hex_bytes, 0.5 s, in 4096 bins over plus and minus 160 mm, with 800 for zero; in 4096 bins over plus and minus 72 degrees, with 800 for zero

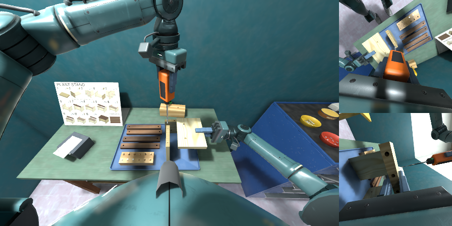R 130 437 309, -100 0 1, 0 -100 0, 18. L -9 211 342, -1 100 0, -71 0 70, 42. Base. Head 0 45. Camera 644, 0 71 71, 100 0 0

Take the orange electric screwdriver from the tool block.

813803932800800800FEF8018057FC800800800B60800800800800800
